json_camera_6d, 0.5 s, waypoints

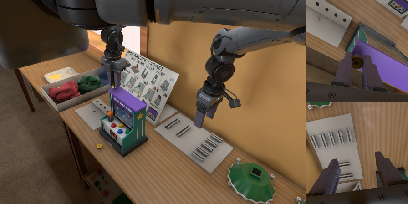R 190 64 710, -6 80 60, -71 39 -58, 68. L -172 -85 864, -7 80 60, 89 32 -32, 22. Base. Camera 728, 6 -80 -60
{"right": {"position": [0.190, 0.064, 0.710], "rotation": [0.698, 0.464, -0.546, -0.714, 0.390, -0.581], "gripper": 0.068}, "left": {"position": [-0.172, -0.085, 0.864], "rotation": [0.447, -0.516, 0.731, 0.892, 0.317, -0.322], "gripper": 0.022}, "base": [0.000, 0.000, 0.000]}

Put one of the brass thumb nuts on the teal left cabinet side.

{"right": {"position": [0.190, 0.063, 0.710], "rotation": [0.697, 0.467, -0.544, -0.714, 0.390, -0.581], "gripper": 0.068}, "left": {"position": [-0.171, -0.081, 0.867], "rotation": [0.447, -0.517, 0.730, 0.893, 0.308, -0.329], "gripper": 0.000}, "base": [0.000, 0.000, 0.000]}
